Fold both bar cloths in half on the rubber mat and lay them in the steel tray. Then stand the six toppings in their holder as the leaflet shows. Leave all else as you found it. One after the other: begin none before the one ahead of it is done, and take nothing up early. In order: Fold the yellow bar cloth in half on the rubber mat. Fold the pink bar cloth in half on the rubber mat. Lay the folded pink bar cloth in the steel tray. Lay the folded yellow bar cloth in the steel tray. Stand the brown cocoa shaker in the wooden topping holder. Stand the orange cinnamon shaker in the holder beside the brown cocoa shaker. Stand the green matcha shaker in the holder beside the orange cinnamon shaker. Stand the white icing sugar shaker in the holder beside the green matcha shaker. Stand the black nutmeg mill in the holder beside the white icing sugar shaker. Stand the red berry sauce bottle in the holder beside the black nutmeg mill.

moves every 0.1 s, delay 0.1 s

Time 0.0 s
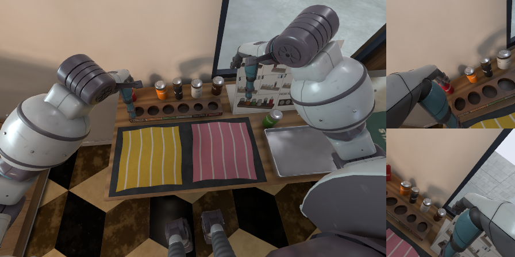C564 R543602352499600500478500598119t521486652i530630654m506630655e629615278 L442619342500600500521500402119t522514652i530370654m506370654e369610245

hold
B497498499
B489494497
B478488493
B466482490
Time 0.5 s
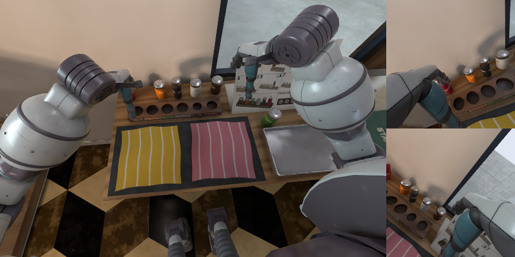C564 R544602352500600500478500598119t521486652i530630654m506630655e629615278 L443619341501600499521499402119t522514652i530370654m506370654e369610244

B456476487
B448472485
B443469483
B440467482
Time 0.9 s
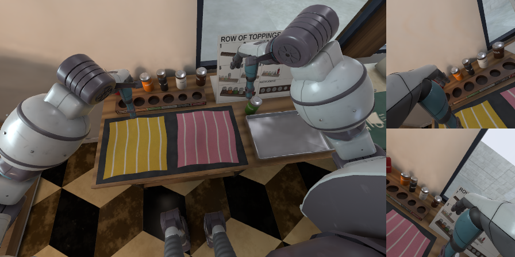C564 R543602352499600500478500598119t521486652i530630654m506630655e626615281 L442619342500600499521499402119t522514652i530370654m506370654e366610247

B440467481
B442469482
B446471484
B453475486
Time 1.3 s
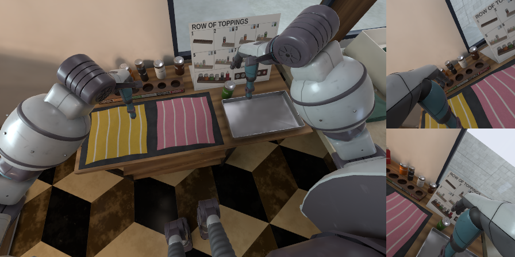C564 R543602352499600500478500598119t521486652i530630654m506630655e626615281 L442619342500600500521500402119t522514652i530370654m506370654e366610247

B462479488
B472485491
B484491495
hold
